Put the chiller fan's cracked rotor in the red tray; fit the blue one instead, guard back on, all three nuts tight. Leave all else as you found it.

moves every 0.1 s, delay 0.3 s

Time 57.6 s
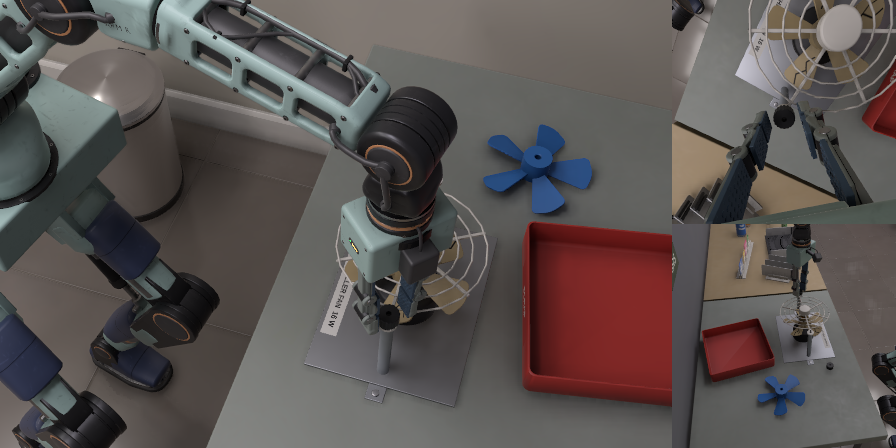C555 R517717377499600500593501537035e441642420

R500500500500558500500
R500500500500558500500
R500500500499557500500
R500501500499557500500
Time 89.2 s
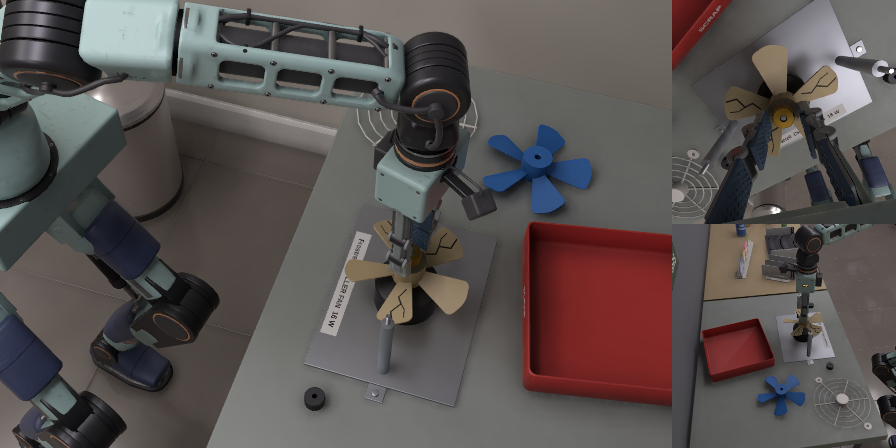C555 R525726402499600501435500424035e438646407

R500500500500558500500
R500500500500559500500
R500500501500559500500
R500499500500560500500
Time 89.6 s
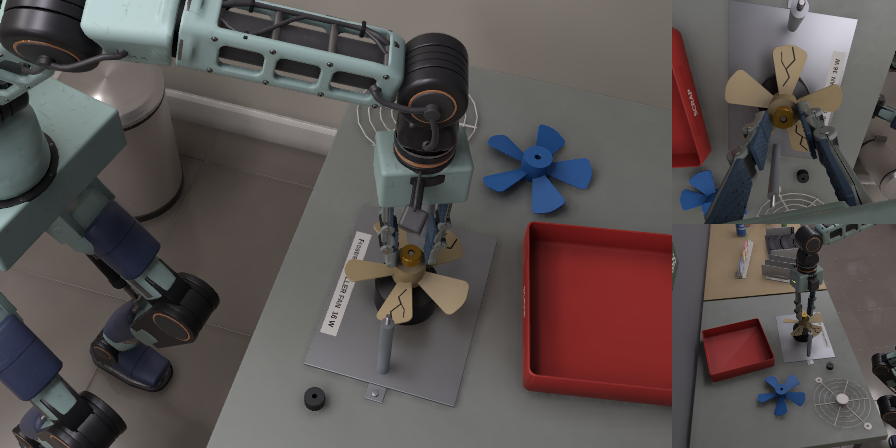C555 R525726402499600501400499502035e439644413

R500500500500560500500
R500500500500558500500
R500500500500558500500
R500500500500559500500
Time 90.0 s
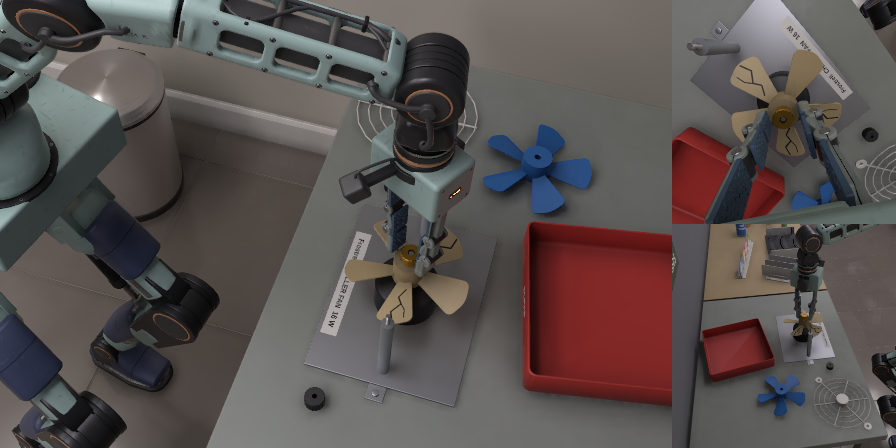C555 R525726402499600501440499580035e440642418

R500500500500558501500
R500500500500559501500
R500500500500560500500
R500500500500559500500
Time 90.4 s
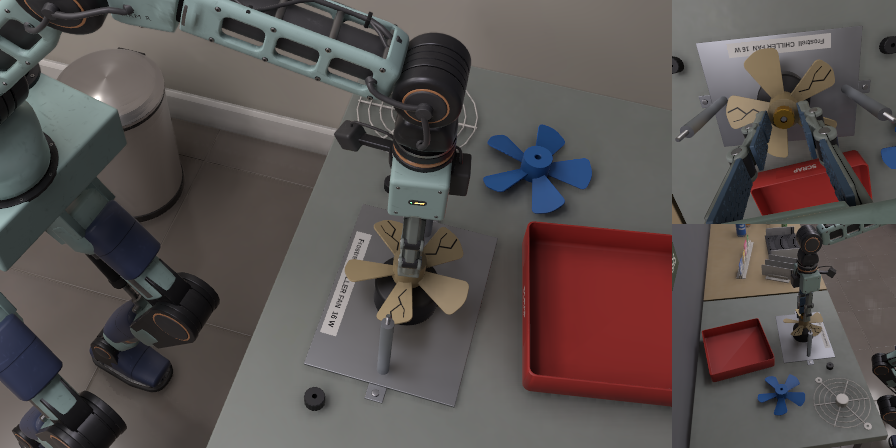C555 R525726402500600501525499597035e441641423

R500500500500559500500
R500500500499558500500
R500500500499560500500e502500508
R500500500500560500500
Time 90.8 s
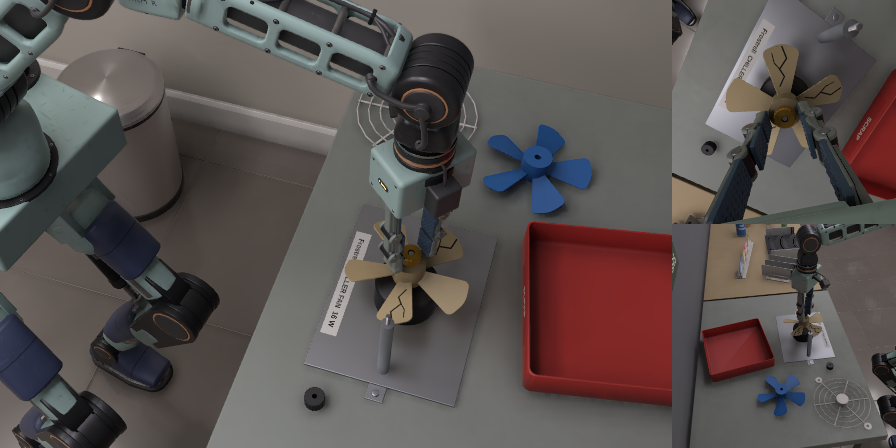C555 R525725402499600501591500540035e443640428

R500500499500558500500
R500500501500560500500
R500500501500559500500
R500501500500559500500
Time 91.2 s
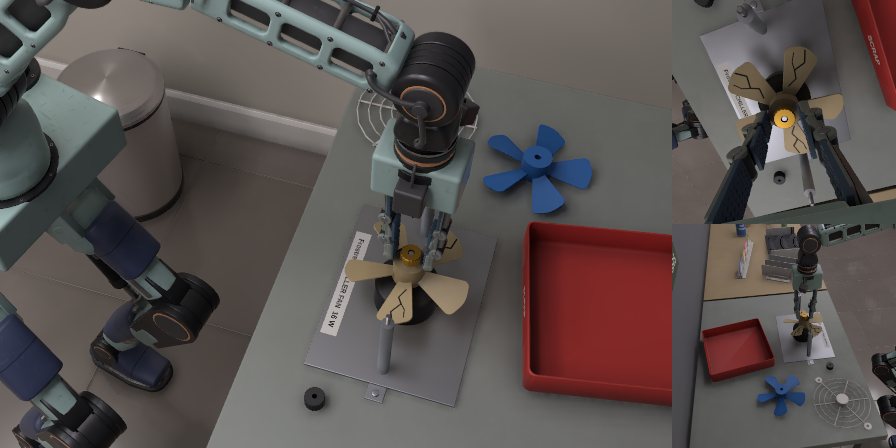C555 R525726402499600501589501455035e444641432

R500501500500558500500
R500501500500555500480
R500500500500535500500
R500500500
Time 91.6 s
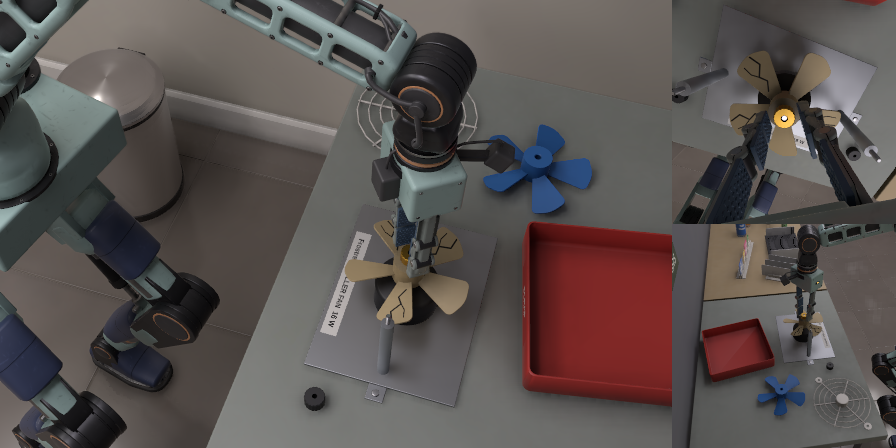C555 R525725402500600501520501402035e446641436

hold
hold
hold
R500500500500496500500
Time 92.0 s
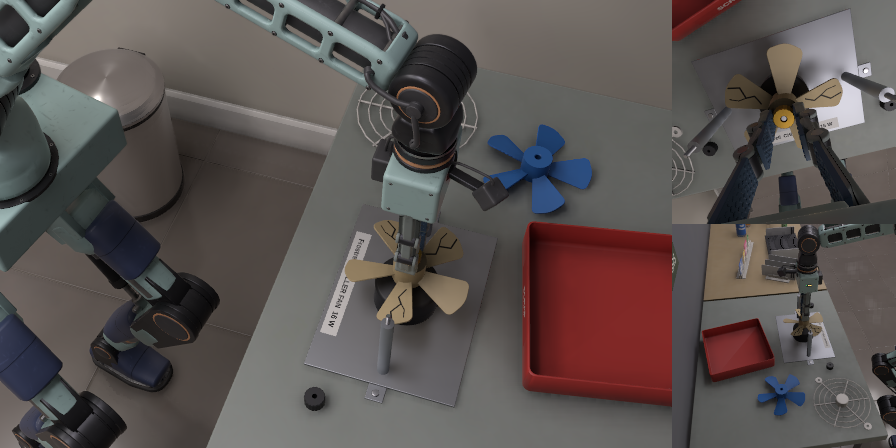C555 R525726402500600501467501405025e447642439

R500500500500475500500
R500500500500453500500
R500500500500443500500
R500500500500442500500
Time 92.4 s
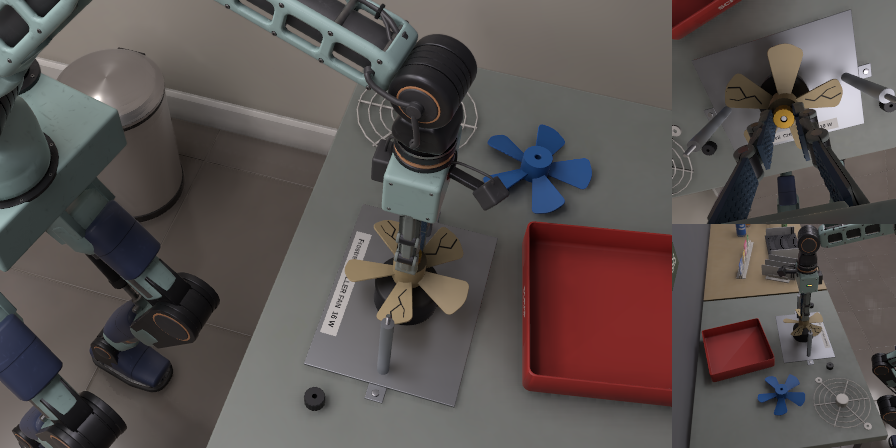C555 R525726402500600501470501405024e447642439

R500500500500441500500
R500500500500441500500
R500500500500442500500
R499500501500441500500
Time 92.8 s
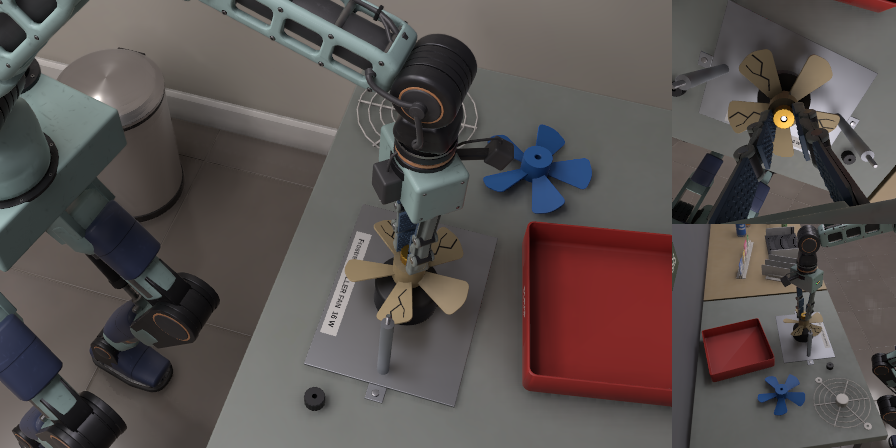C555 R525726402499600501547501412024e445641435

R499500501501440500500
R499500500501441500500
R499500500501441500500
R499500501500441500500
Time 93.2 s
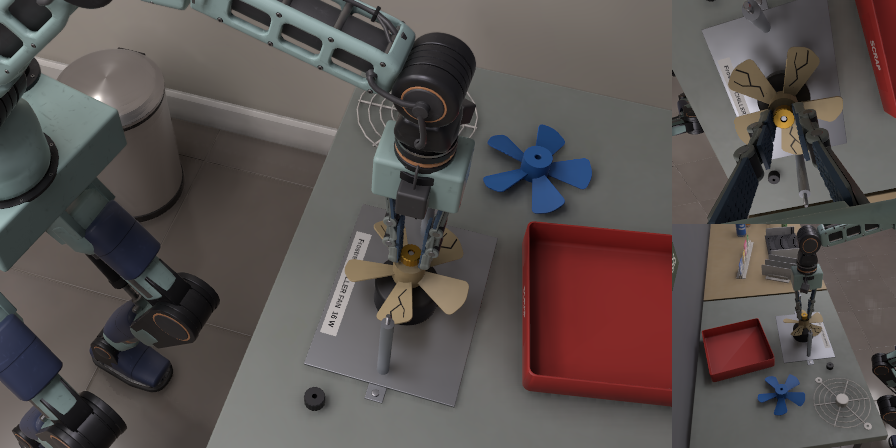C555 R525726402499600500598501482024e444640431

R499500501500441500500
R499500500500442501500e497502486
R499500500500441501500
R499500500501440501500
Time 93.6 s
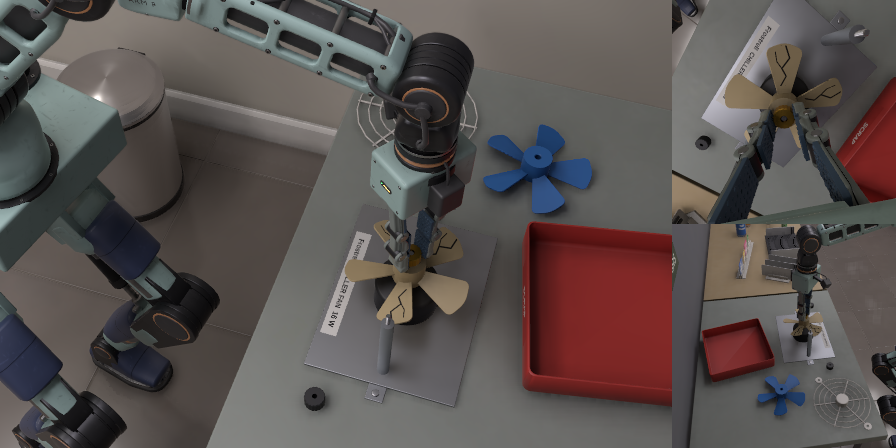C555 R525726402500600500576500565024e442640427

R499500500500441501500
R499501500500442500500
R499501500501442500500
R499501500500442500500
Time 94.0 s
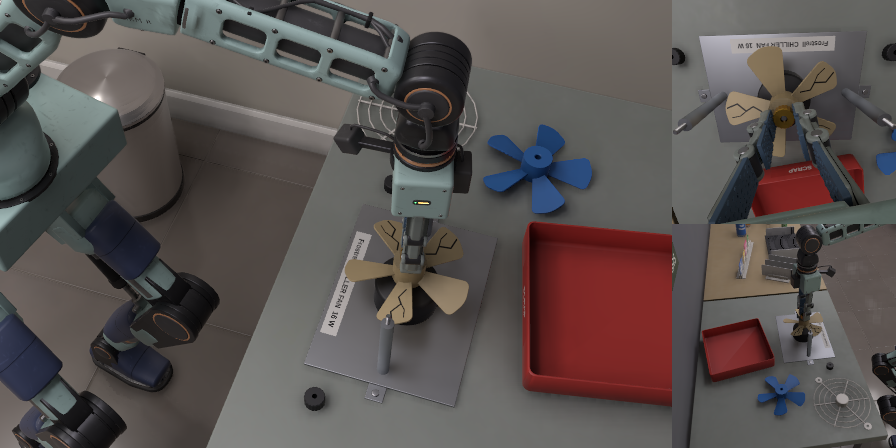C555 R525726402499600501496499600024e441641421

R499501500500441500500
R499501500500440501500
R499501500500440501500
R499500500500441501500
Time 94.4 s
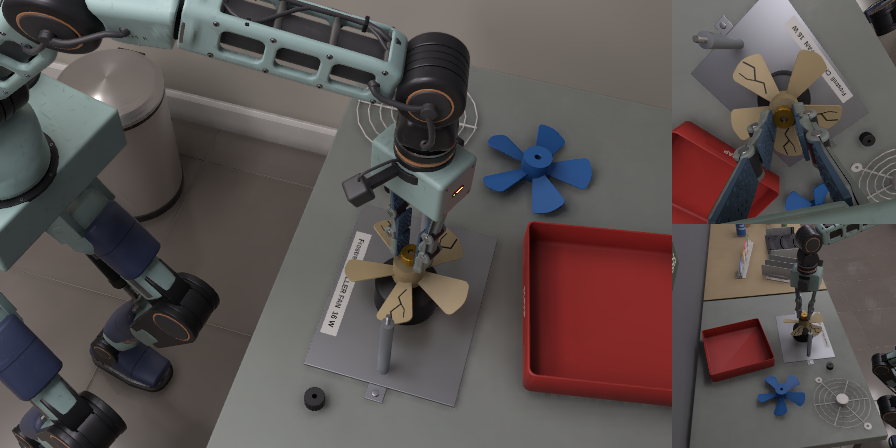C555 R525726402500600500420500560024e439642416

R499499500500441501500
R499497500500440500500e498507485
R500496500501440500500
R500496500500444500500
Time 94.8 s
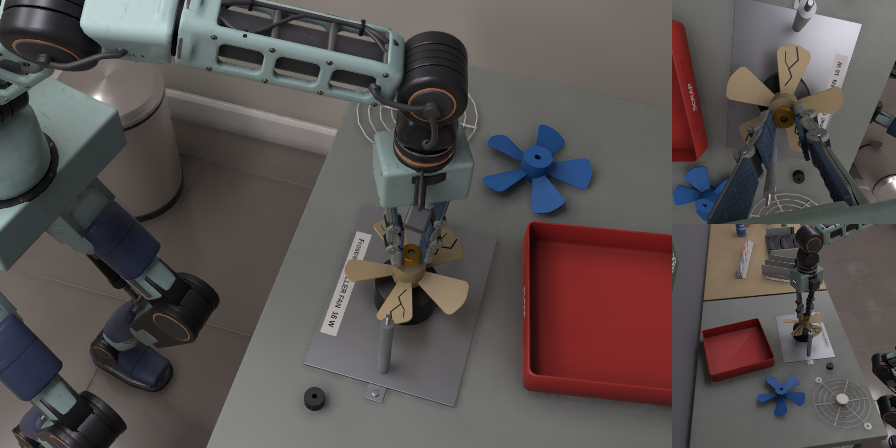C555 R525726402500600500401500486024e438644412

R500498500500466500500
R500499500500489500500
hold
hold
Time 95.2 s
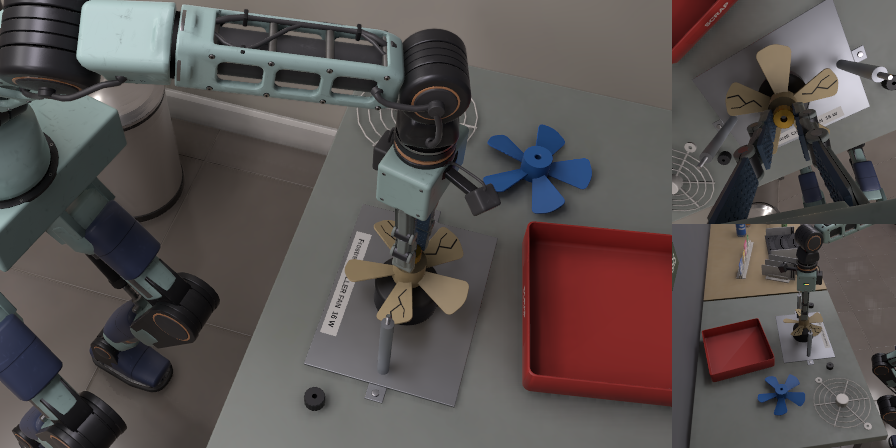C555 R525724402499600501450500414024e437647406

R500493500500501500500
R500485499500505500500
R499476493500520500500
R497472484500537500500
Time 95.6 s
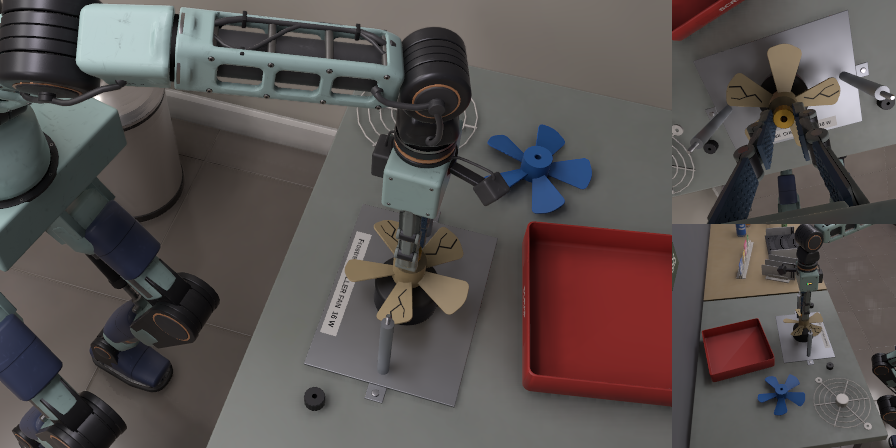C555 R525724402499600501467500405024e437647405

R496476469500548500500
R495484457500552500500
R494493449500552500500
R493498447500550500500
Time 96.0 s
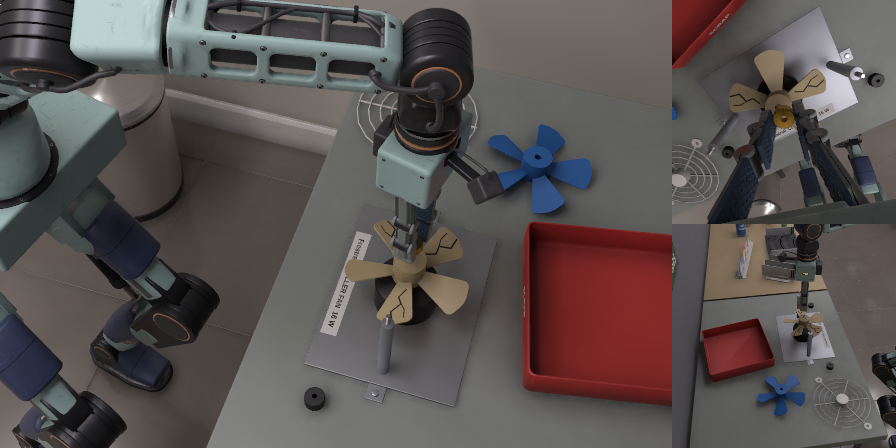C555 R525715399499600501441500420024e437646408

R493504447499550501500
R494509449499551501500
R495518456499553500500
R495527464499555500500
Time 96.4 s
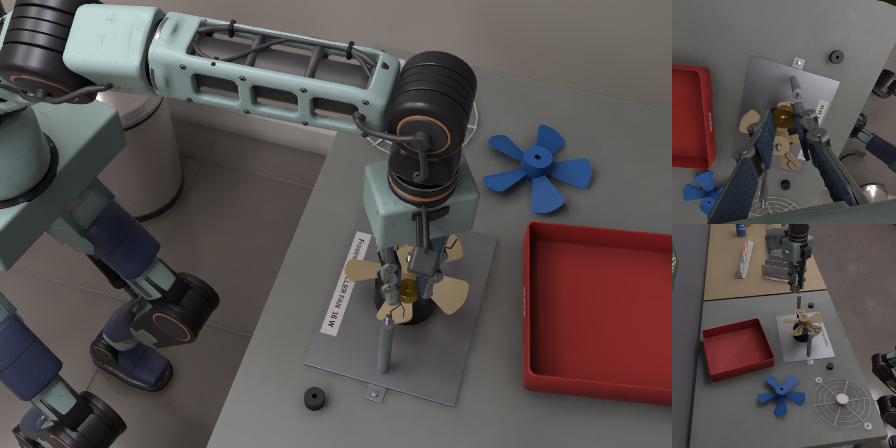C555 R522710378500600502401500485024e439649405

R497538476499553500500
R499548486499553500500e498506492
R500551495499550500500
R500550499499546500500
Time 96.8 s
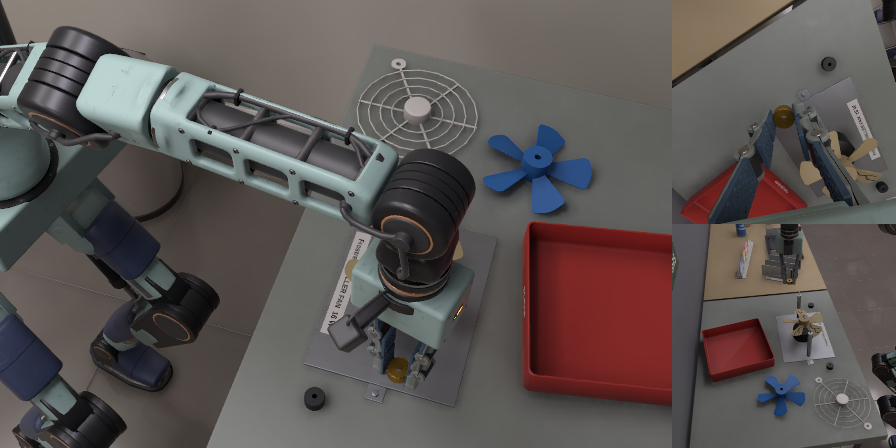C555 R519718358499600501421499561024e443657399

R500542500500537500500
R500531500500526499500
R500519501500514499500
R500512501
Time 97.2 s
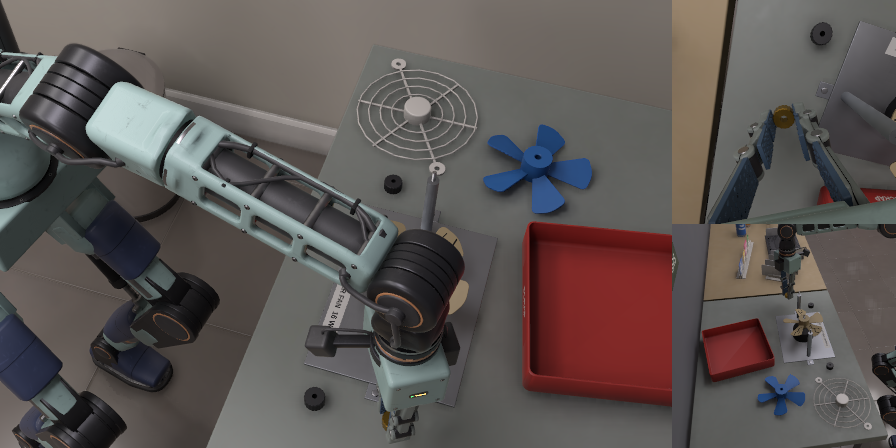C555 R519740354499600501485499599024e444660397

R500506500
hold
hold
R500502500500500500516
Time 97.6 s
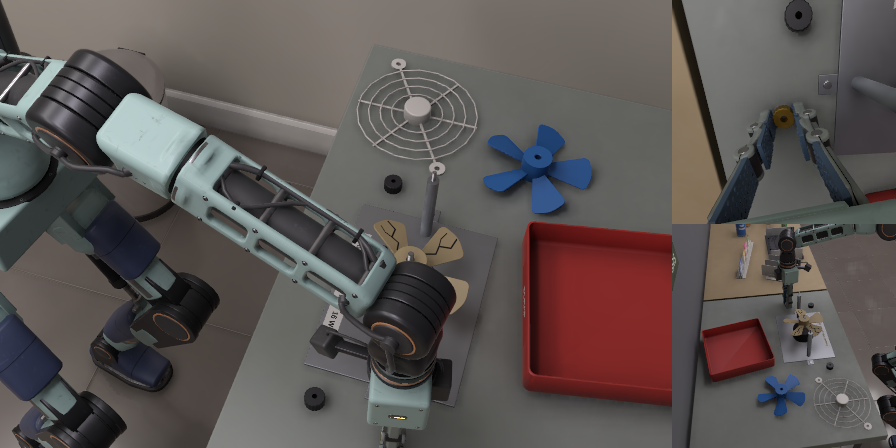C555 R519749355499600501511499599024e445662397

R500501500
hold
hold
hold
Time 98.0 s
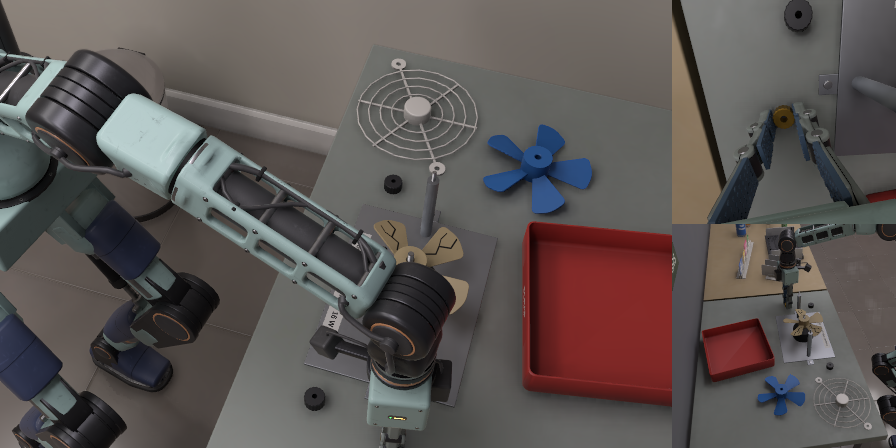C555 R519750355500600501511499599026e445662397

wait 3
R500493500
R500485500500500500520
R500473500499501498500
R500462500498502495500
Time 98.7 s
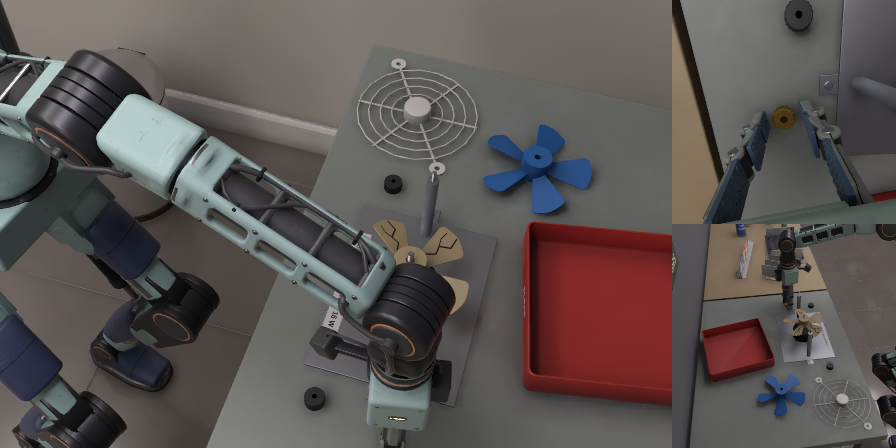C555 R519750355500600501511499599040e445662397

R499454500498502493500
R500451501498503492500
R500450504497504491500
R500453511497504490500
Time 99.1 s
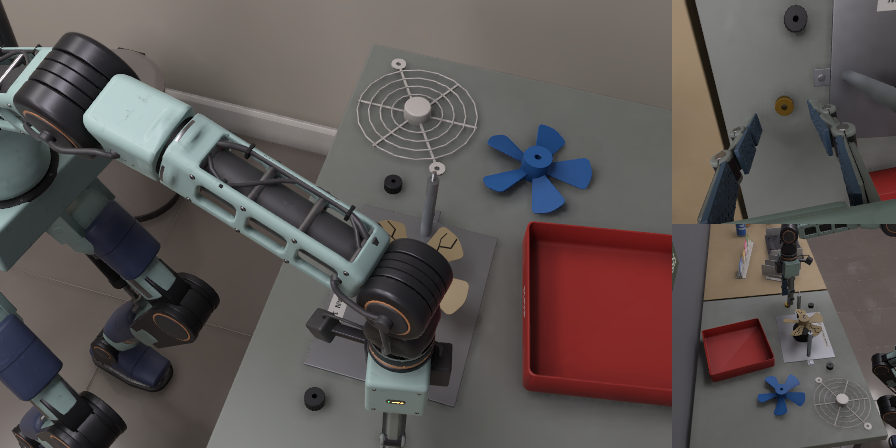C555 R519739354503600499512500599060e441656399

R499462523497504489500
R497471534497504488500
R496484543497503489500
R496494548498503490500
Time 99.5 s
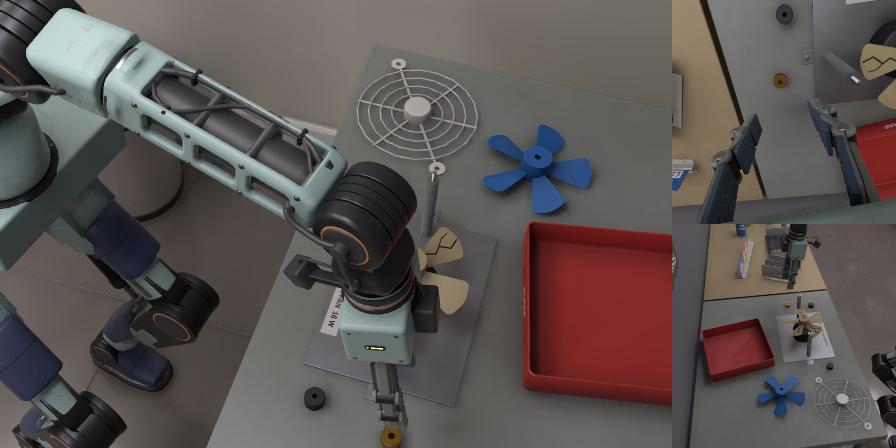C555 R519718357517598494517503598060e432643405

R496501551499503491500
R495504551499503491500
R496508549499503491500
R498511547499503491500
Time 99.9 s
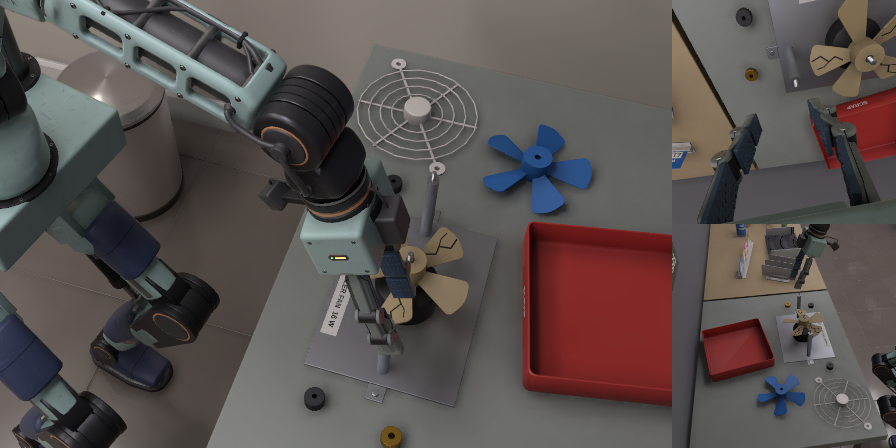C555 R518709374533594489524504597060e417629421

R502517540499503490500
R505522532499503490500
R506520517500502493500
R505515507500500496500
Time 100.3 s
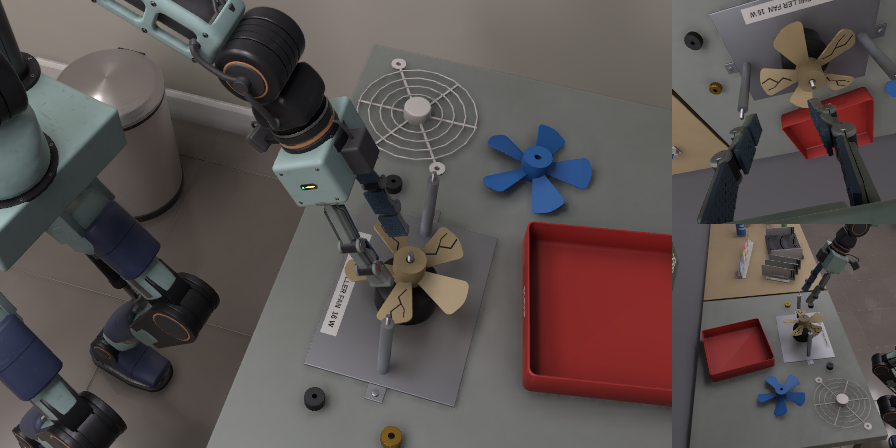C555 R516712396546588484529502596060e406622436

R503508501
hold
hold
hold
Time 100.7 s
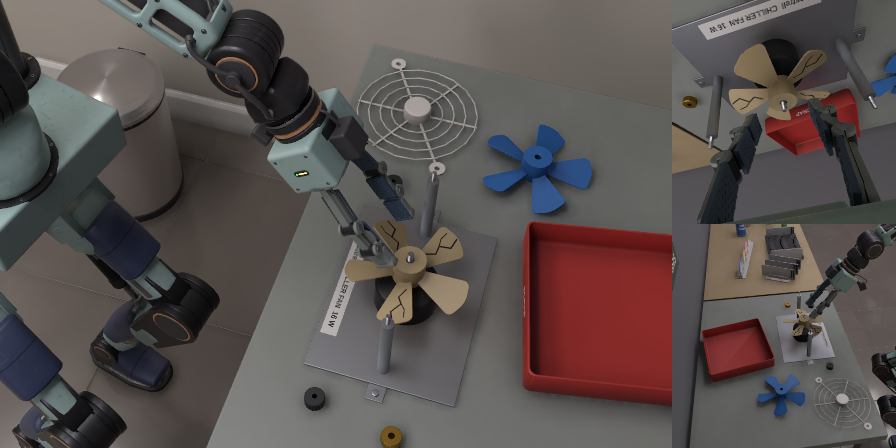C555 R519721405555582481532500595060e405621439

hold
hold
R500501499
hold
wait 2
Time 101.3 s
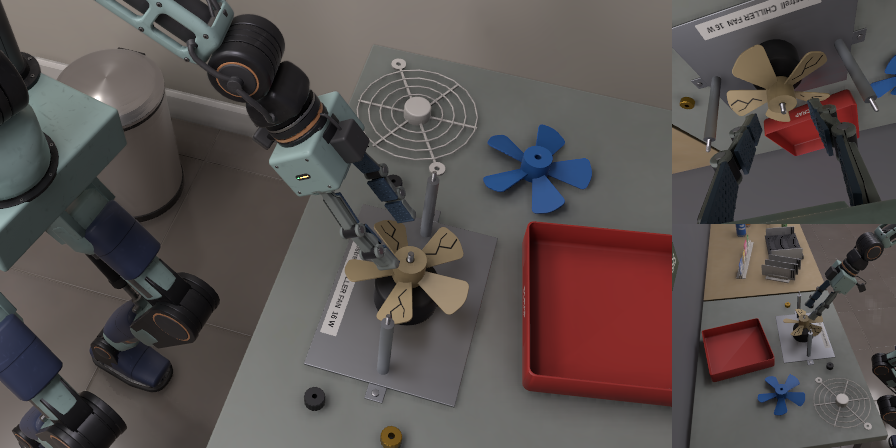C555 R519721405555582482532500595060e406622439

R502504499
R506509498
R510515497500501500500
R511518496
R510515497
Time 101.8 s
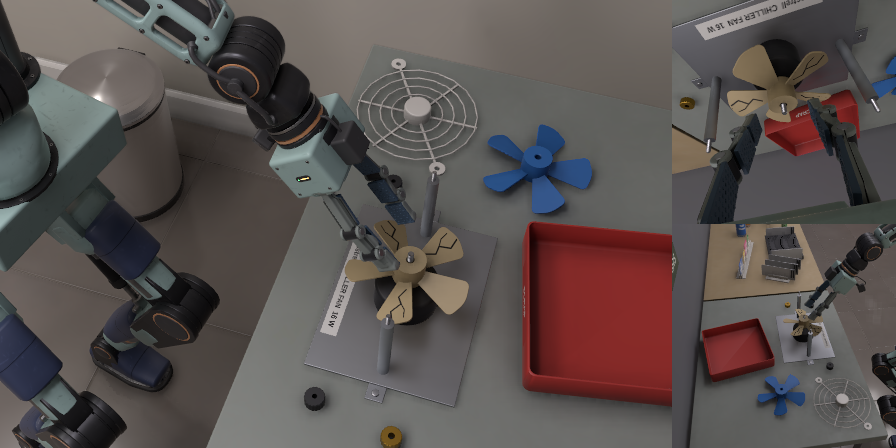C555 R519722404555582482532500595060e407622438

R506509498
R503504499500500499500
hold
hold
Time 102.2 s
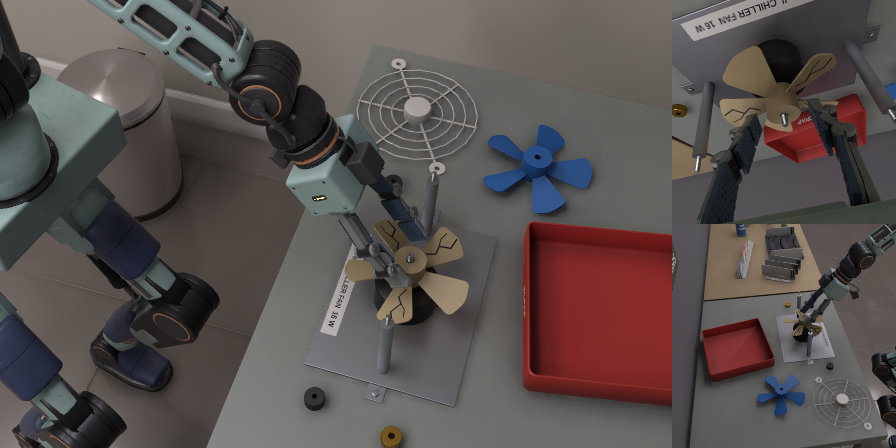C555 R523729403554582481533500594060e413624435

R500499500500500500469
hold
R500500500
hold
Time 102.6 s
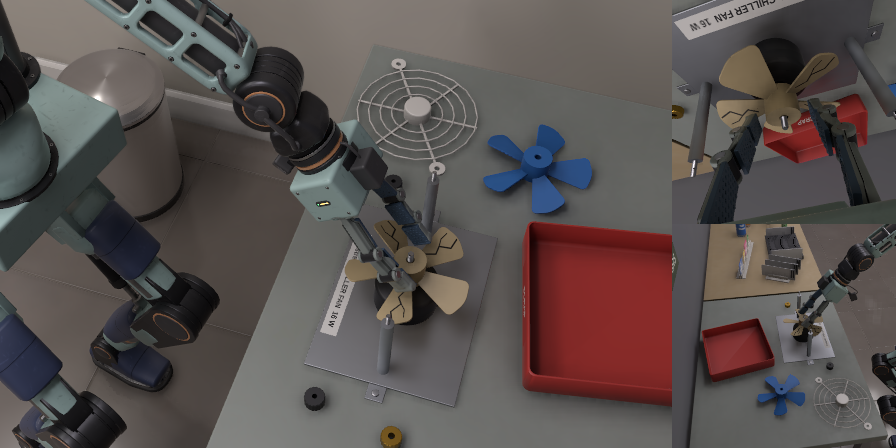C555 R524730402555581481533500594060e414624434

hold
hold
hold
hold
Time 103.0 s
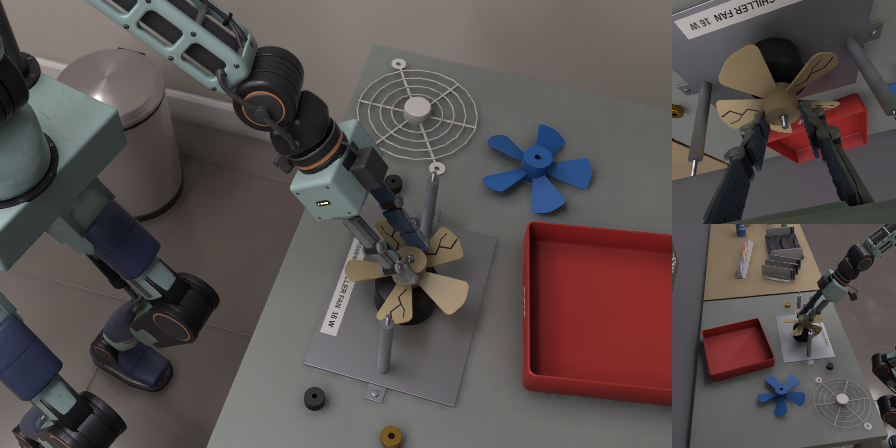C555 R524730402555581481533500594039e414624434

R500494500
R500486500
R500478500
R500475500
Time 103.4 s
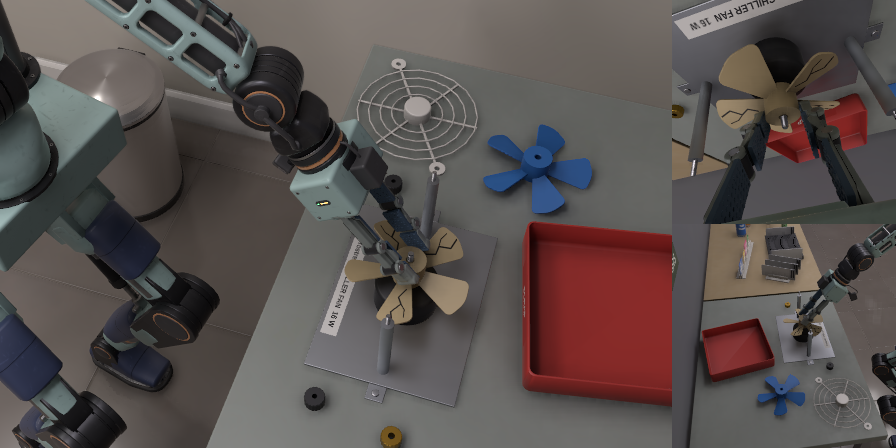C555 R524730402555581481533500594038e414624434

R500475500
R502477499
R513484498500499500500
R526492497
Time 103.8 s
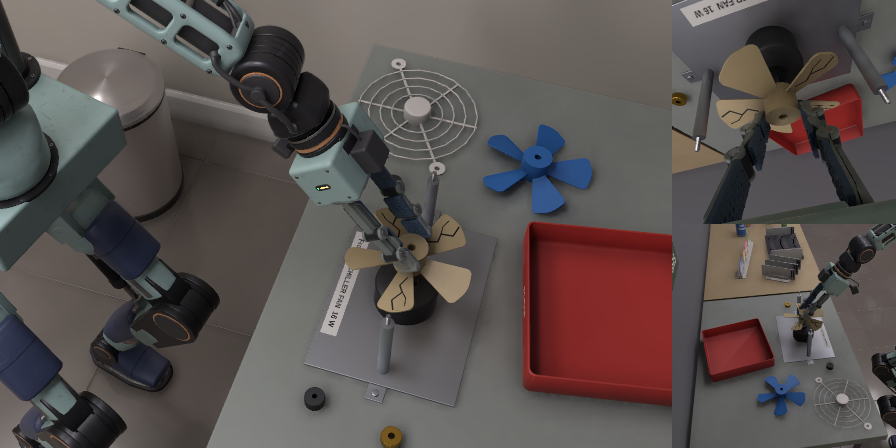C555 R524721402555581481533500594038e410623436

R539501495500499500500
R548506493
R552510493500499499500
R552510493500498499500e542525480
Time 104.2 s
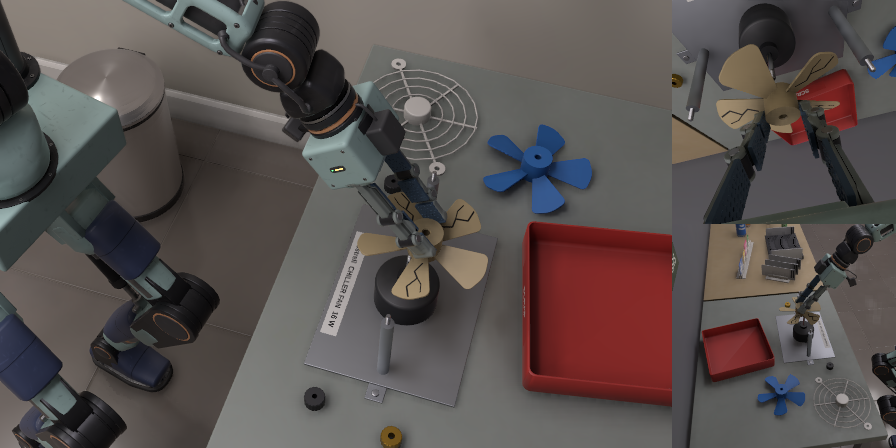C555 R530714402555582482532500595038e412624434

R551510493e541528482
R551511493e541532487
R552511493499499498500
R552511493499498498500
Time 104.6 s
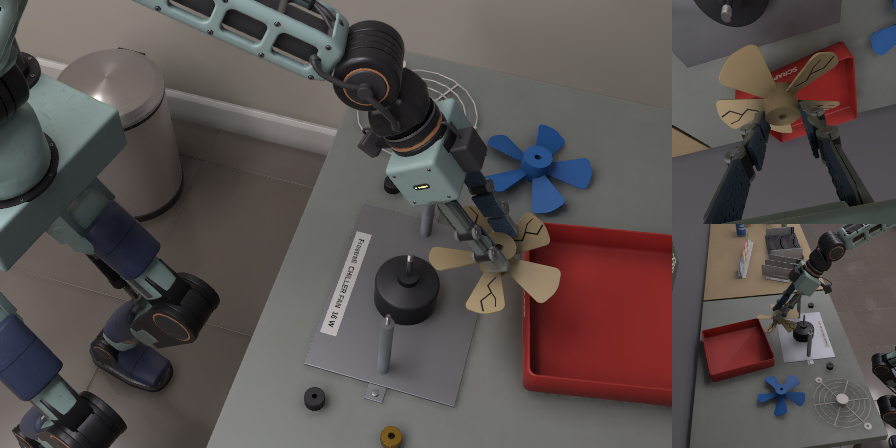C555 R549718399554582483530500595038e431633425

R549512493
R545513494500499499500
R531512496
R518510498
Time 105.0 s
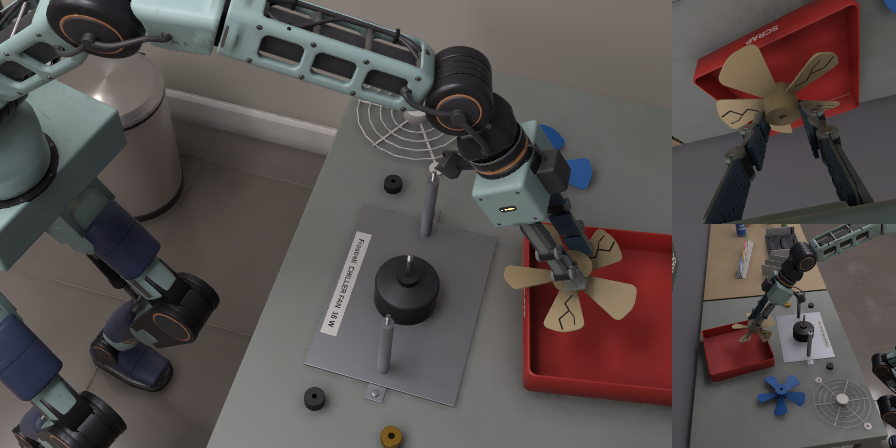C555 R574723396555582484528500596038e450650420

R507505498
R502501499
hold
R500499500500499500500
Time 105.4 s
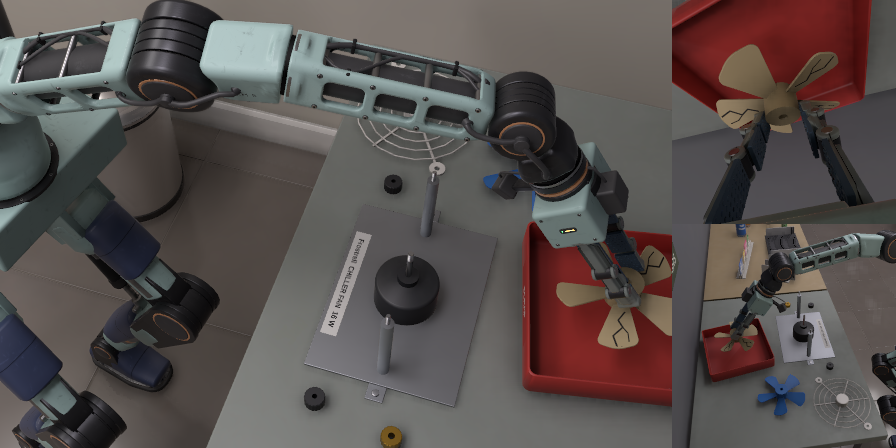C555 R588729394555582485527499596038e463667420

hold
hold
R500506501
R500513501
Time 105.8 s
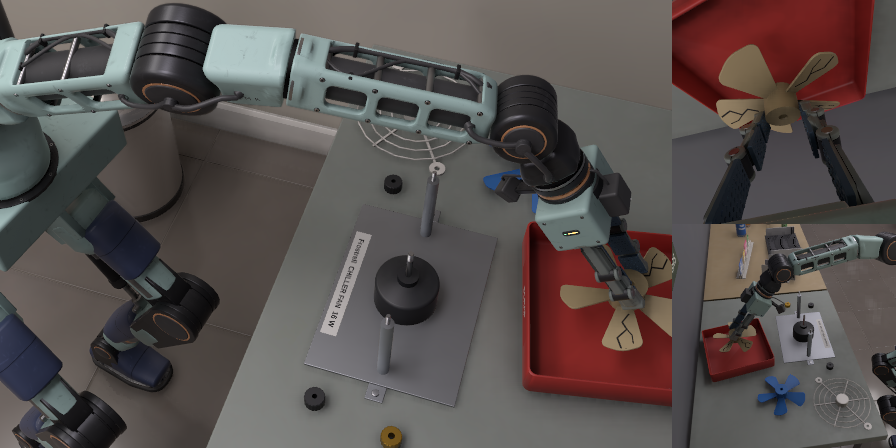C555 R589729394556581485527500596038e463668420

R500523500
R500528500
R500524500
R500517500
